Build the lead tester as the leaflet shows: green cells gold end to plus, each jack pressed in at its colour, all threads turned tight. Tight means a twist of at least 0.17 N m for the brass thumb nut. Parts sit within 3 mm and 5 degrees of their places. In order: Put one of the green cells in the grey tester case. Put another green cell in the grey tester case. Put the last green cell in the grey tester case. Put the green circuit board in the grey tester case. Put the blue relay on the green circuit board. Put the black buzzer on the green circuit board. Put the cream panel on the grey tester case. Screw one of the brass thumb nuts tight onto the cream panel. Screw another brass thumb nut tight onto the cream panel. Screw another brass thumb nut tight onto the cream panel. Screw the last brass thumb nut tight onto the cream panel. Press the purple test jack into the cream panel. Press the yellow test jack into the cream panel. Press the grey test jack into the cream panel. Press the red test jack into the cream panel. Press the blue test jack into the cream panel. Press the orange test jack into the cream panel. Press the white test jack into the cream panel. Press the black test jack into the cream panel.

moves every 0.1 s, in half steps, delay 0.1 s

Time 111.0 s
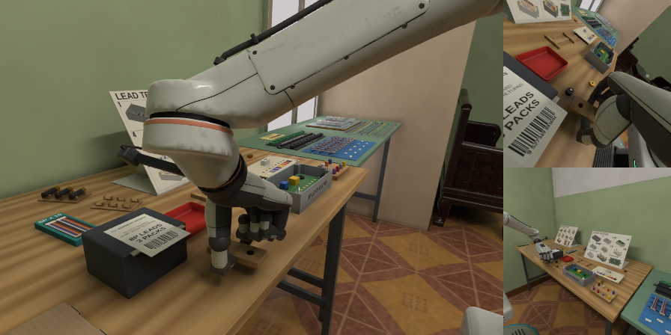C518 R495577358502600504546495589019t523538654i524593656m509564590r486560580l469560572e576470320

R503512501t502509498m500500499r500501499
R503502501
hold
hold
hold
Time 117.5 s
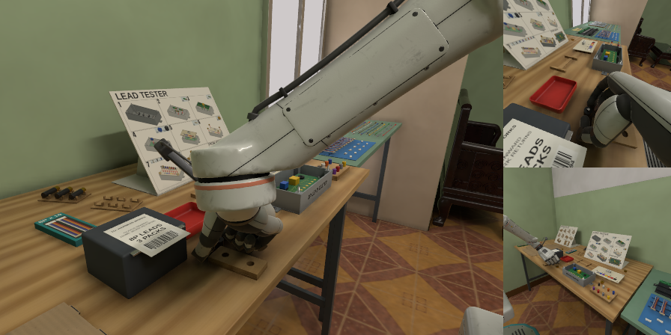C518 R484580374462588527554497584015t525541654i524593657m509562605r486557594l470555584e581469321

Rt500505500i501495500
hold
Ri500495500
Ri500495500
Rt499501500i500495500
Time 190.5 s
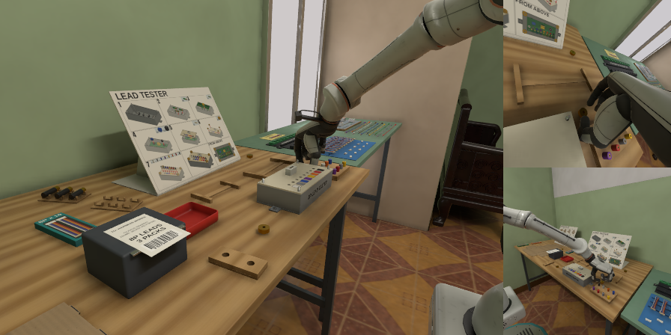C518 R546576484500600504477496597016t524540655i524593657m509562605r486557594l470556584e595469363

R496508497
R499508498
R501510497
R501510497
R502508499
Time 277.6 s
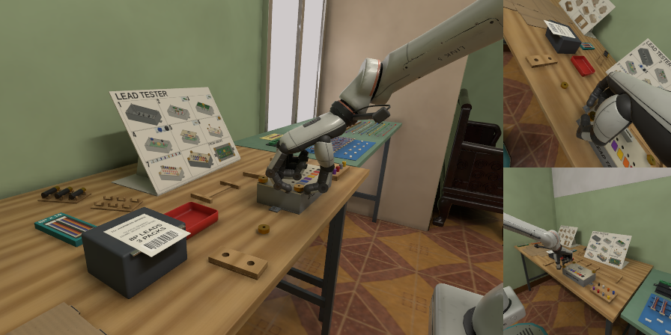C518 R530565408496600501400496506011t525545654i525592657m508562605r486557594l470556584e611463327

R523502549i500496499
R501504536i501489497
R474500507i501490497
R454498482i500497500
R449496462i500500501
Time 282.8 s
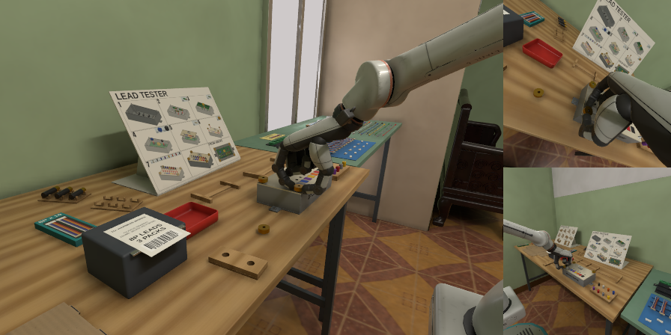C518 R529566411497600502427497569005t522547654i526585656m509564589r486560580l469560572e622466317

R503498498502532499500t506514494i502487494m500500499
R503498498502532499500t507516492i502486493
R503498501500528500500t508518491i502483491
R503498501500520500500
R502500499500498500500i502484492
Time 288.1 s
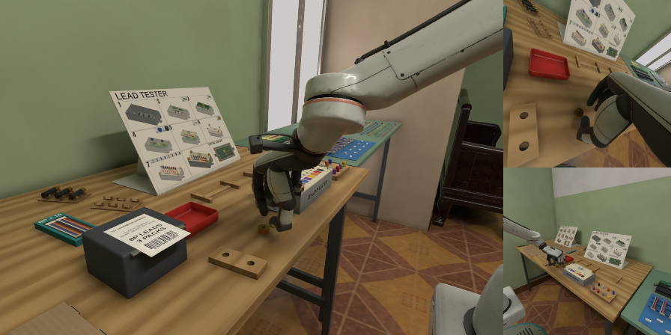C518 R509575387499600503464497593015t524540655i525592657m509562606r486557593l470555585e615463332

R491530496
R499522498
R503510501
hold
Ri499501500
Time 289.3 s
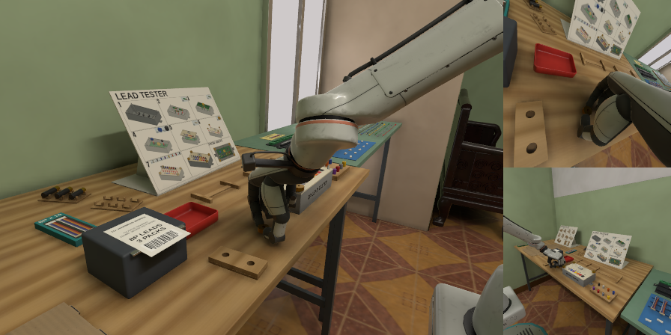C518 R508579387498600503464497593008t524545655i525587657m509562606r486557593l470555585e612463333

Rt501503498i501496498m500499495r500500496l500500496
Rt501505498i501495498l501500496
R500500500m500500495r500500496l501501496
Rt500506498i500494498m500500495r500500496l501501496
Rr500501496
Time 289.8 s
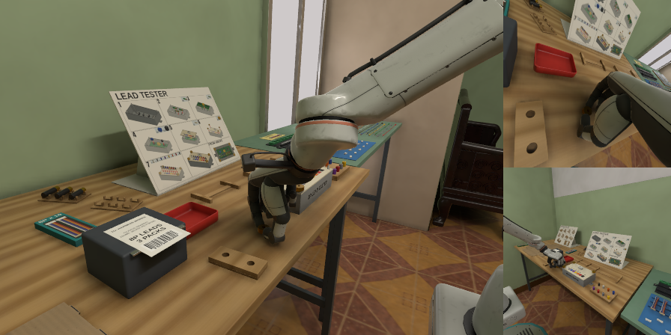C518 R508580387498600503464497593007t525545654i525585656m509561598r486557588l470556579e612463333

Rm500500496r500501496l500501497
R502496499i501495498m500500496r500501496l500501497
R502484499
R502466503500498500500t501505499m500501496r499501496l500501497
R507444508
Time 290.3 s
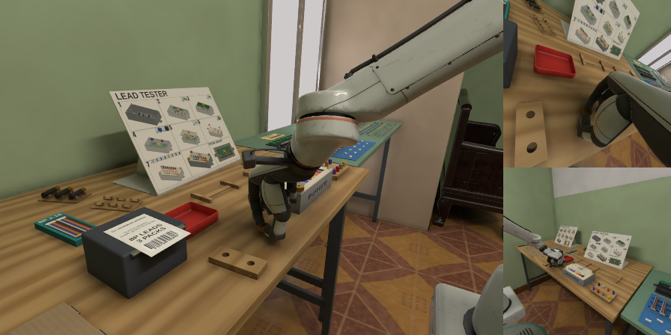C518 R508576387498600503463497593006t524545654i525585657m509561593r486558582l470558575e614463332

R517430518500498500500t501504499m500501497r499502498l500501498
R532432537i501496498m500502498r500502499l500501499
R548444558500498500500r500502499l500501499
R559464573500496500500t500505498r500502499
R563482577
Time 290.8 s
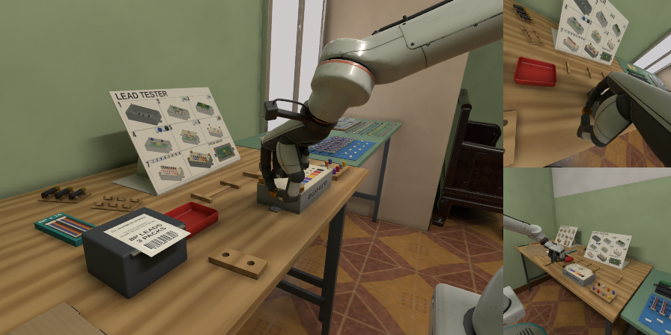C518 R518561399498600502461497592008t525545655i526585656m509564589r486561580l469560572e625465325

R565492581502498499500
R565494581
R568496581502498499500
R568494581
R568494581503498498500
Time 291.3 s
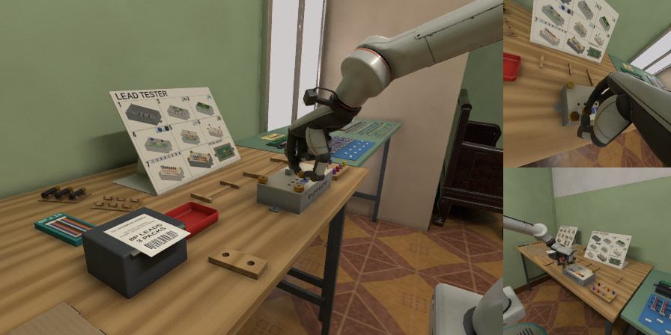C518 R535559421498600502459498591008t525545654i526585657m509564589r486561580l469560572e622466318

R566494582503498498500
R566494582
R565494581502498499500
R566496578
R561498574502498499500
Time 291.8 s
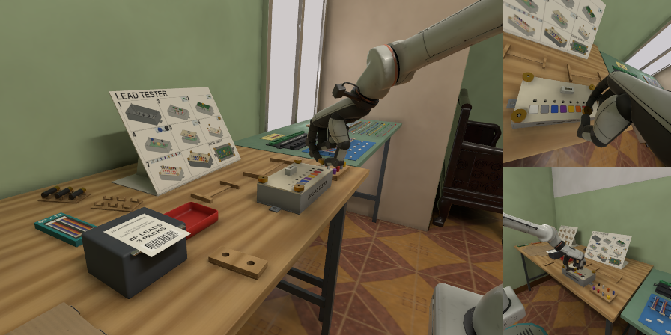C518 R553557444497600502456497590008t525545654i526585657m509564589r486561580l469560572e612464323

R554500564
R542506552
R528514535503500498500
R516520516
R505512504
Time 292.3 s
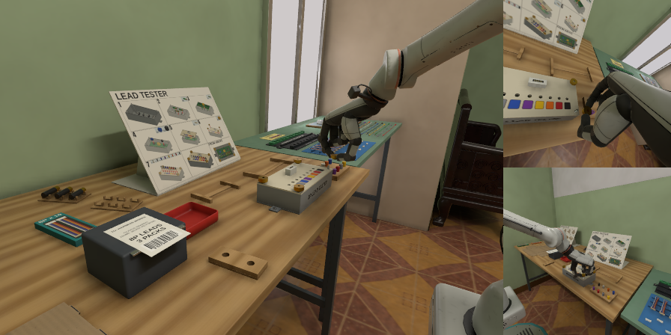C518 R563560456498600502455497589008t524545654i526585657m509564589r486561580l469560572e608463332

R500504500
hold
hold
hold
hold
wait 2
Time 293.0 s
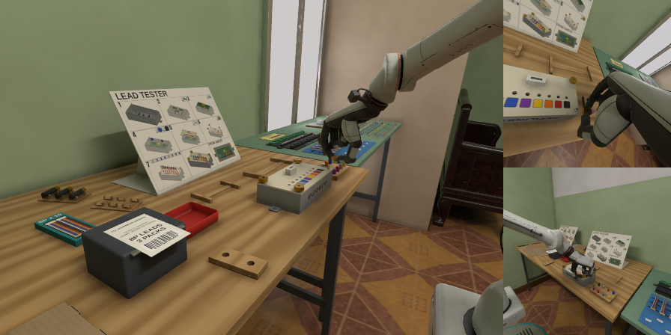C518 R563560456498600503456496590008t524545654i526585657m509564589r486561580l469560572e608463332

R487502493499500498500
R475506491
R475508491501498497500
R484510493
R494508497
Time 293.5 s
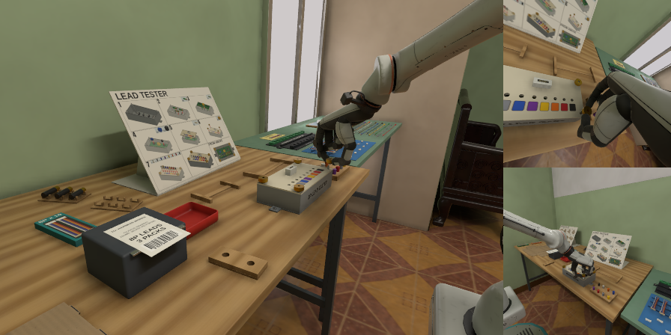C518 R558562454500600503455497589008t524545654i526585657m509564589r486561580l469560572e608463332

R498506501
hold
R501502502
R501502502
R501504502
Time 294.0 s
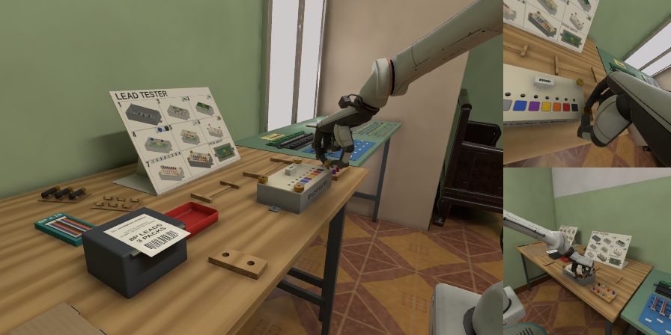C518 R558564455500600503455497589008t524545654i526585657m509564589r486561580l469560572e607463333

R500504500
R501506497
R501506497
R500504500
R500502500
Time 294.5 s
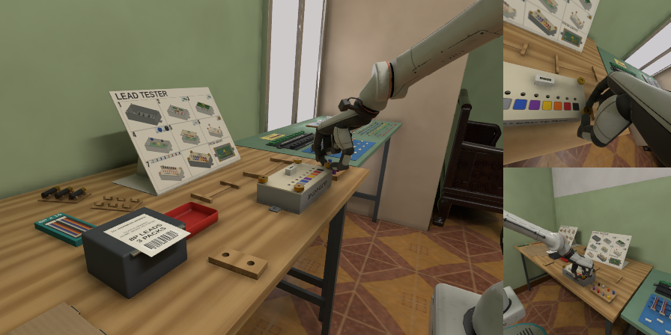C518 R558565455500600503455497589008t524545654i526585656m509564589r486561580l469560572e607463334

Rt501504499
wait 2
R500502500t500502499i500498499
R499504498t499500500i500499500
R487502489t500499500i500501500
R482500480499500503500t500498500i500502500
R515500478t501498500i500502500
R554498482t500497500i500502500
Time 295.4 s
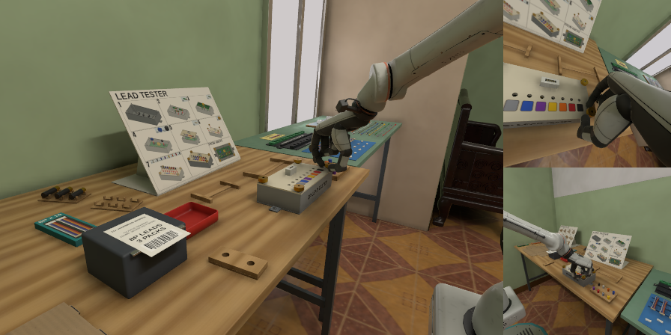C518 R559565452498600503455496589016t525543654i525596659m509564589r486561580l469560572e608463331

R556500499t500499500i500498498
R534504511i501489496
R494500526i501490496
R462496535i501496498m500500501r500500501l500500501
R442498527i500502500m500499507r500500504l500500504
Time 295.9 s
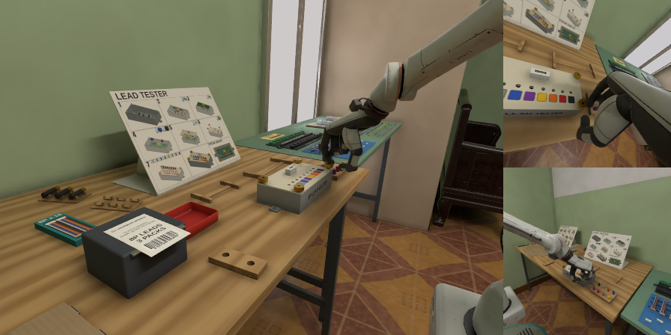C518 R561565456498600502455497589012t525542654i525587655m509564589r486561580l468560572e607463335

R438498512i499504501m500497510r500499506l500498505
R448496492m500498510r500499505l501498504
R466498484t506511497l501499502
R504502475t502511497r500500503l501500502
R539502467t501504499m500500502r500500503l500500502
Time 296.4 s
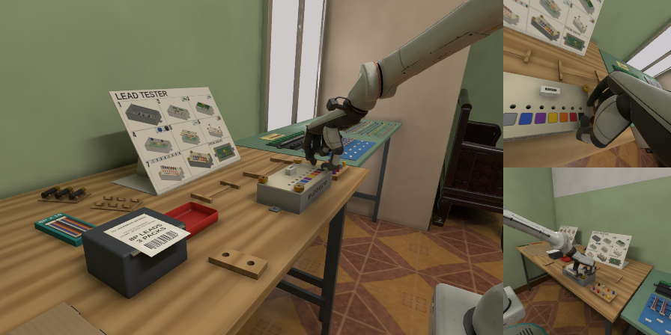C518 R552565454499600503455497589011t525543654i525591656m509562601r486560586l469558578e607463335

R561500473t499499501m499500503l500500502
R565500485m499500503r500500503l500500502
R552502503l500500502
R529504516i502489497r500499502
R490500528i502491498l501499502
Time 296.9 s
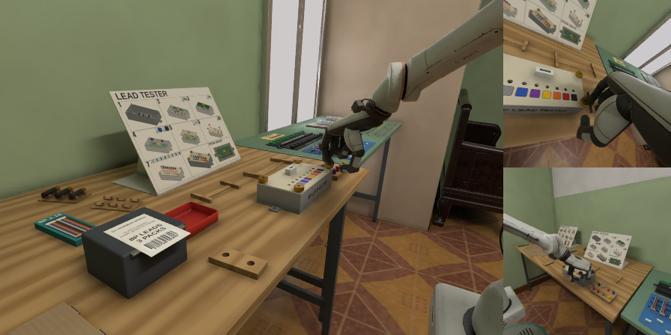C518 R565566453498600503455497589013t524542655i524592656m508561604r486560591l468558581e608463330

R461496533i500497500r500499501
R441498526i499500500m500500501r500499502
R438498512l501499501
R449498494i500501500r500499502l501499501
R466500484t506512497r500499501l501499501
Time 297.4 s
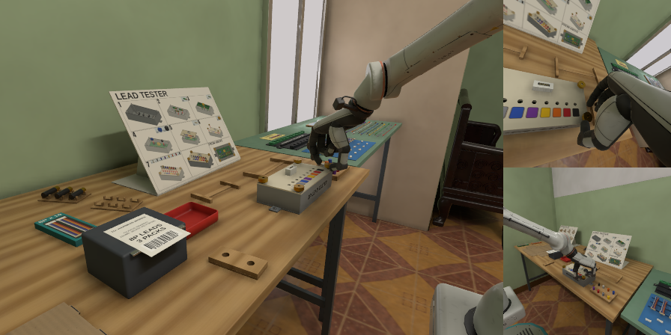C518 R553565456498600502455497589020t523535657i525590656m509561605r486558593l470556583e606463337

R504502475t503511496
R538500465t501504498l500500501
R560500472t499499500
R565502485
R553504505t499498501
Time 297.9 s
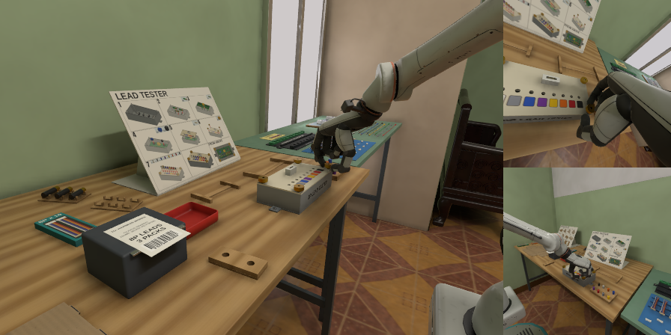C518 R561565451498600504455496589016t525543654i524601659m509561605r486557594l470556585e608463329

R531504515i501489497
R492500527i501491497
R462496535i500497499
R441498526i499500500m500501501
R436498513i500501501
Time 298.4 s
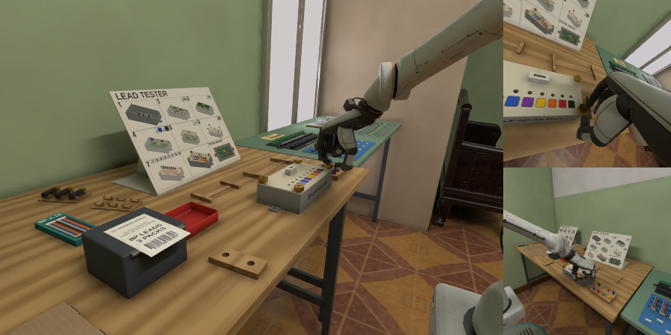C518 R558565458499600502455498589016t521538655i525590656m509561605r486557594l470556585e606463337

R449498494
R466500484503502501500t506512497
R504502475t503511497
R539502467t501504499
R560500472t499499500
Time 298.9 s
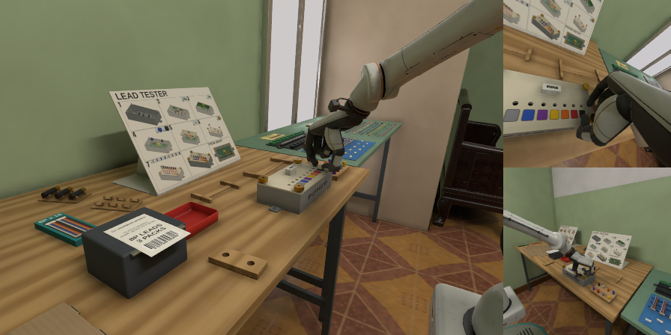C518 R555566452499600503455497589010t526545654i525591657m509562605r486557594l470556585e608463332

R565500485
R552502503i500495498
R531504515i501489496
R494500522i501491496
R470498524i500497499
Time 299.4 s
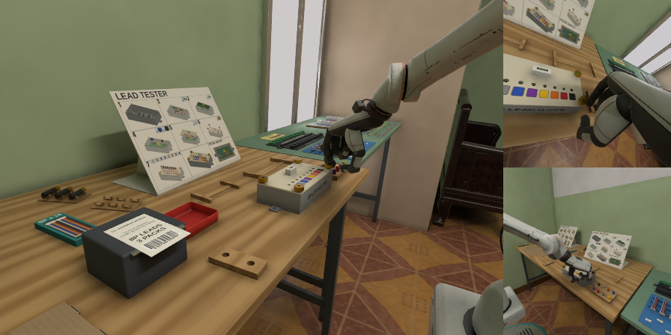C518 R564566454498600503455497589012t524542654i525590656m509562605r486557594l470556585e608463332

R474498515i500500501
R491498505i500502501
hold
hold
R468498508
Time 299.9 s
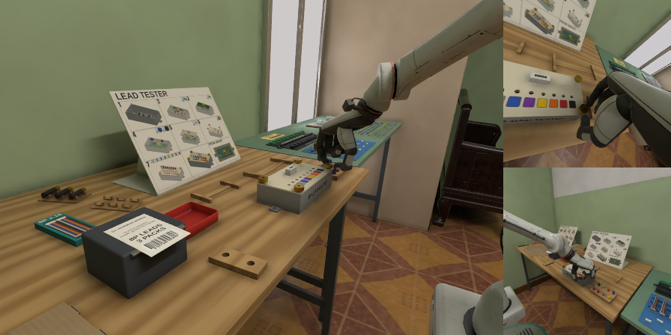C518 R561565456498600503455497589012t524543654i525591657m509562606r486557594l470556585e607463334

R440498515
R445498500
R468500488t502510498
R506502474t501509498
R538502465t500503499
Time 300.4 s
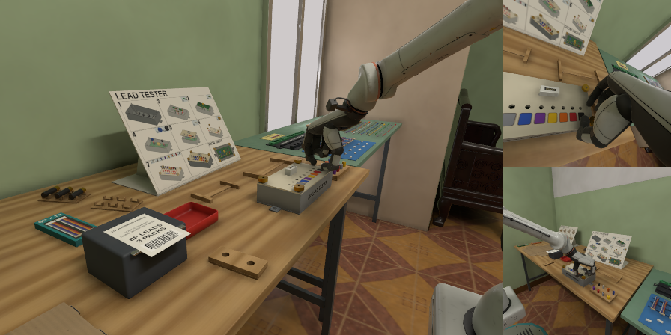C518 R552566454499600503455497589012t525543654i525591657m509562606r486557594l470556585e607463335

R558500473t500499500
R563500486
R551502506
R529504516i501488496
R492500527i501491497
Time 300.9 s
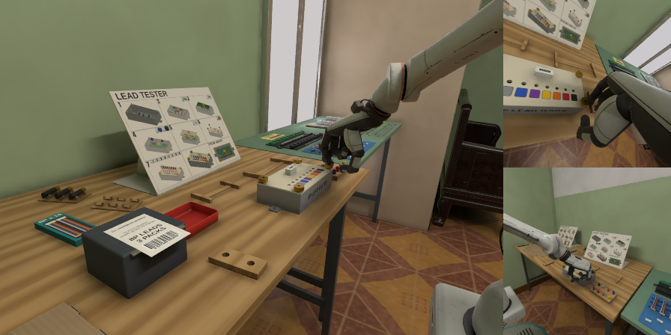C518 R565566453498600503455497589013t525542654i525592657m509562606r486557594l470556585e608463330

R462496535i500497499
R441498526i500500501
R438498512i500502501
R449498494
R466500484t505511498
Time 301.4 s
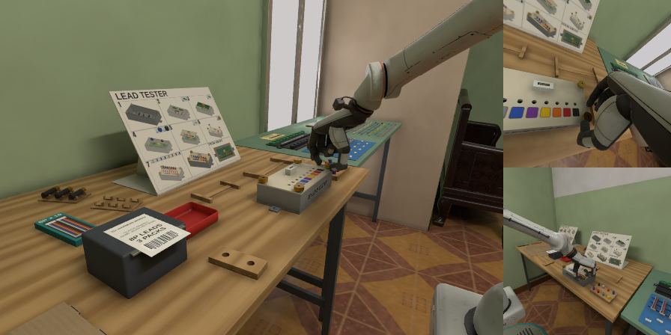C518 R553565456498600503455497589020t524535656i525591657m509562606r486557594l470556585e606463337

R503502473t502511497
R538502465t500504499
R561500473t499500500
R564500487t499498501
R553502505
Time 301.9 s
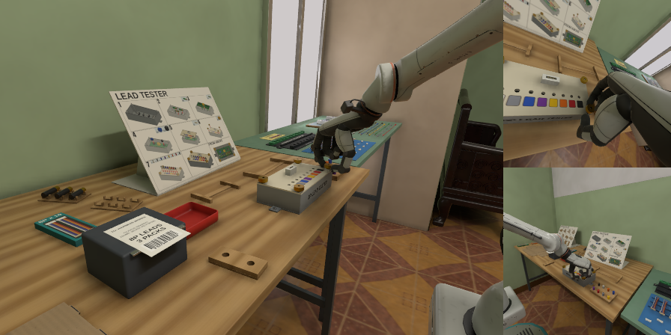C518 R561565451498600504455496589016t525544655i524601659m509562606r486557594l470556585e608463329

R529504516t500499500i501489496
R492500527i501491497
R461496533i500497499
R443498525i500500501
R438498512
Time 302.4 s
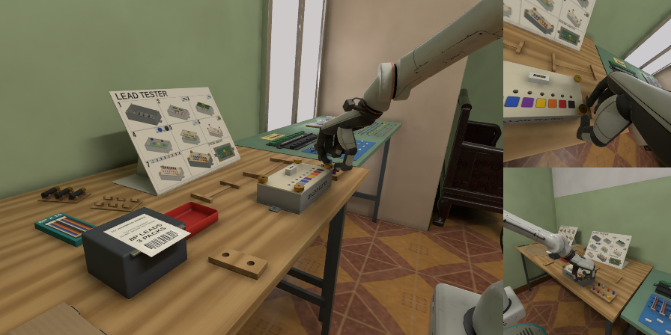C518 R558566458499600502455498589017t521537655i525590656m509562606r486557594l470556585e606463337

R449498494i499501500
R467500486t505511497
R504504475t502511497
R538502465t501504499
R560500472t499500500
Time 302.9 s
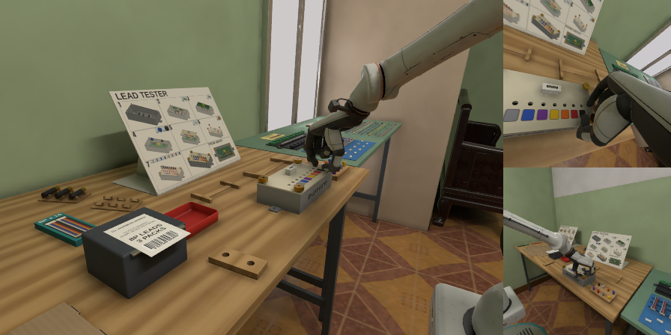C518 R555566452499600503455497589010t525545654i525591656m509562606r486557594l470556585e608463332

R565500485t499498501
R552502503t499498501
R529504516i502489497
R492500527t500499500i502491498
R462498535i500497500
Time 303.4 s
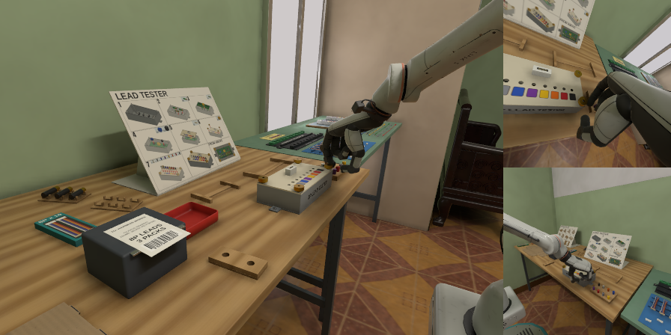C518 R564566455498600503455497589012t524542655i525590656m509562605r486557594l470556585e607463332

R441498526i499500500
R438498512i499502500
R449498494
R464502485t507511497i500501500
R502504474t504512496
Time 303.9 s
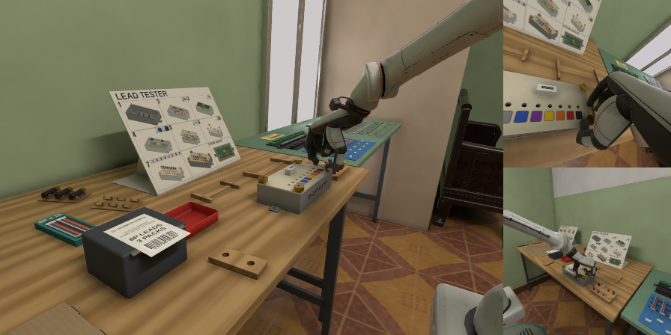C518 R551566456499600503455497589015t524540655i525591656m509562606r486557594l470556585e606463337

R538500465t502505498
R560500472t500500501
R564500487t499498501
R553502505
R531504515t499499500i501489497
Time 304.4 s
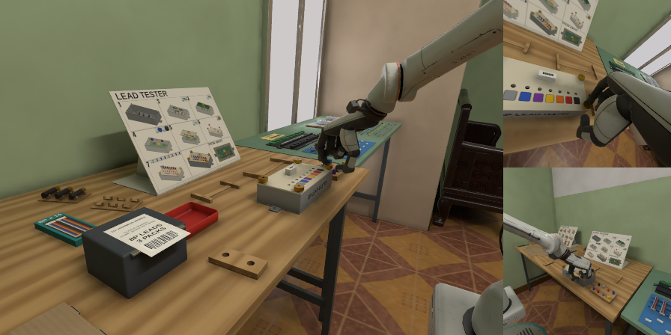C518 R564566452498600503455496589013t525543654i524594657m509562606r486557594l470556585e608463329

R495500521t499499500i501492497
R471498523i500497499
R474500515i500500501
Ri500501501
hold
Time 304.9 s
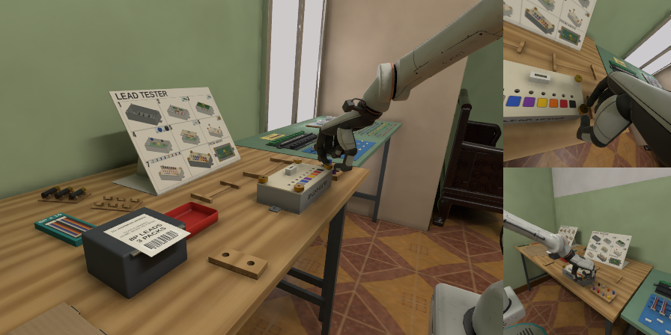C518 R561566456499600502455497589012t524542654i525591657m509562605r486557594l470556585e607463335

hold
R468498508
R440496515
R445498500
R468500488t503510498
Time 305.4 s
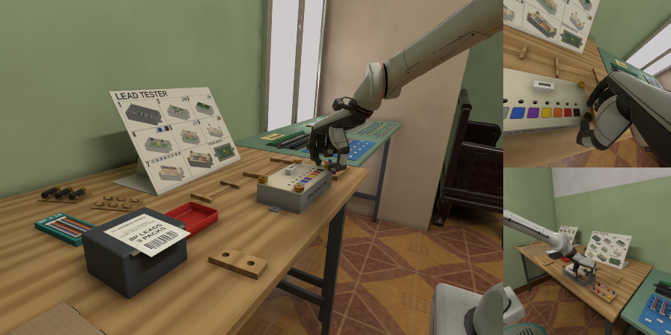C518 R552565456499600503455497589019t524536656i525591657m509562606r486557594l470556585e606463337

R506502474t501509498
R538500465
R558500473t499500500
R563500486
R551504506t500498500
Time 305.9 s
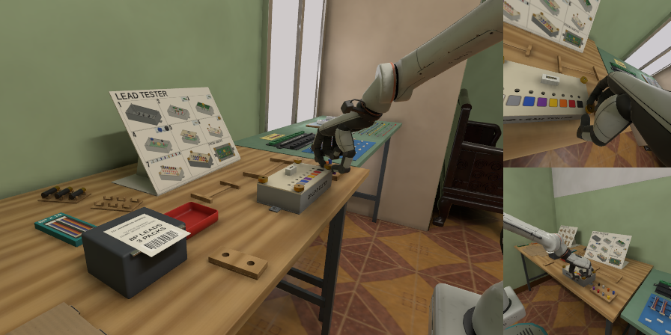C518 R562565451498600504455496589016t524543654i524601659m509562606r486557594l470556585e608463329

R532504517i501488496
R494500526i501491496
R462496535i500497499
R441498526i500500501
R436498513i500502501
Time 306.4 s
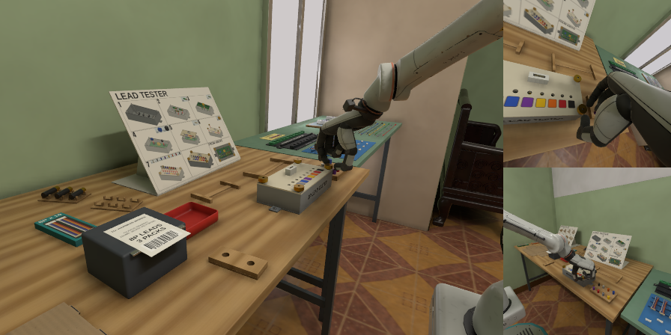C518 R558566458499600502455497589016t521538655i525590656m509562605r486557594l470556585e606463337

R448498492
R462502480t511510498
R490504474t514513496
R523502471t516516494
R548500476t514516494
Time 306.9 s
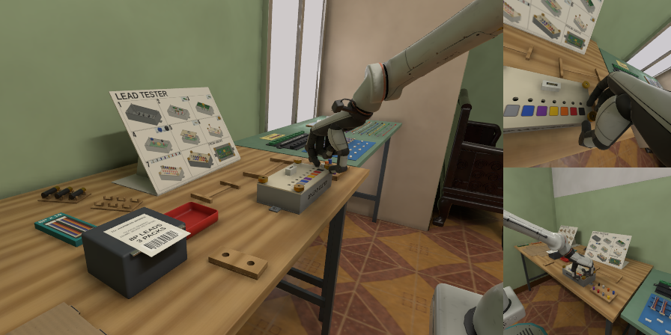C518 R555566452498600503454496589015t522540656i525591656m509562606r486557594l470556585e608463332

R560498485t507505496
R554498502t498497500i500495499m500500498r500500499l500500499
R537502518t495496501i500486496m500499495r500500496l501500496
R497502527i501488496l501501496
R463498532t499501500m500500495r500500496l501501496
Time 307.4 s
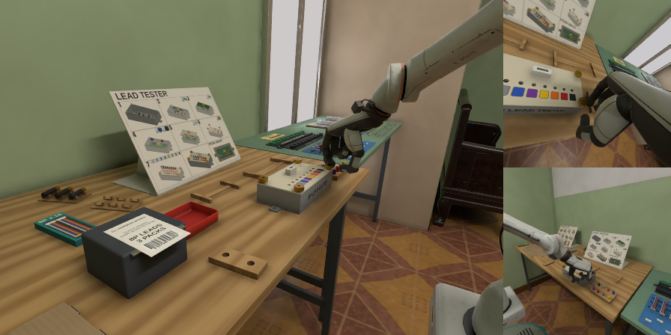C518 R564566455498600503455497589010t525543653i525588655m509561601r486557590l470556581e607463333

R443498525t499499501i499503501m500500503r500500503l500500503
R438496512m500500503r500500503l500499504
R447498495t504504500m500500503
R464502484t509510498m500501503r500500502
R497504481
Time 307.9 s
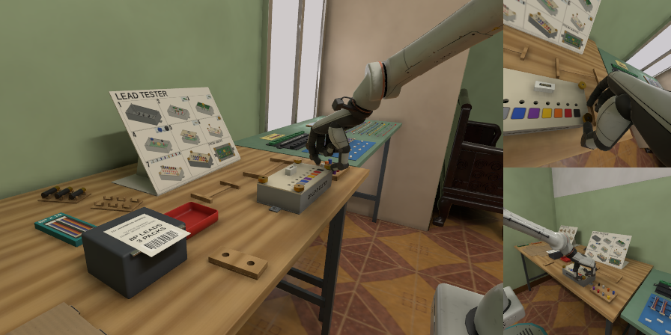C518 R553566455499600503454497589023t513531658i524591656m509561603r486557593l470555584e606463336

R526502485t513516495
R525498491t514516495i500499500
R511496496t512511496
hold
Rt508508495
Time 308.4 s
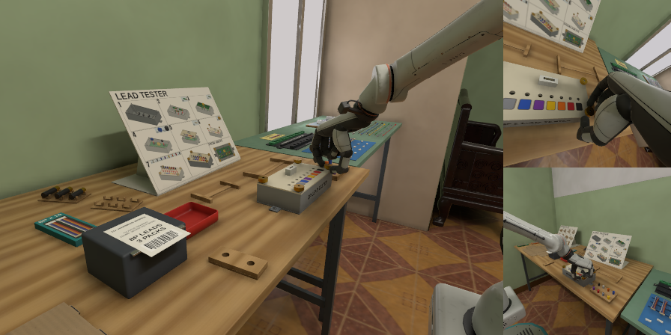C518 R557566453498600503455496589013t525542657i525591656m509562605r486557594l470555584e607463333

Rt507508494i500500501
R501496502
R503496505t506508494
R503496505t505509493i499501502
Rt503509493
